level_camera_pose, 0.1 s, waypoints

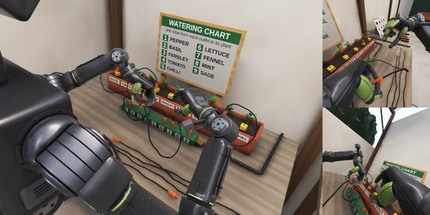R 87 412 646, -44 64 63, -15 -74 65, 22, tips 15 21 124, 15 73 125, 6 43 74, -10 40 66, -21 39 60. L -28 480 711, 4 81 -58, -99 -6 -14, 5, tips 17 -28 106, 19 -52 108, 7 -45 63, -10 -43 56, -22 -42 51. Base. Camera 664, 4 56 83, 100 -8 0
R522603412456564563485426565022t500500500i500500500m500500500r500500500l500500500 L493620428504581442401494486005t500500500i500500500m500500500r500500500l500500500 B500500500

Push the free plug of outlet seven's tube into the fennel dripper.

R513604412456564563485426566021m500500499l501500500 L504615418501576435400498496000t499498499i502510493m500501500r500501500
